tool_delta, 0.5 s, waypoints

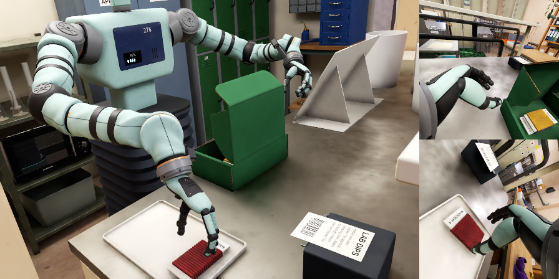R -64 395 473, -18 97 -17, 71 1 -71, 66, tips 13 1 105, 18 80 106, 3 80 105. L 222 274 958, -54 62 -57, -74 -2 67, 30, tips 13 -18 105, 18 -61 105, 4 -60 105. Base. Camera 456, -4 39 92, 100 9 0

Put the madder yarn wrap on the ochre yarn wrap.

R510499539500500500501t500497499i500500500m500500500 L500501500500500500501t500501500i500499500m500500500 B500500500
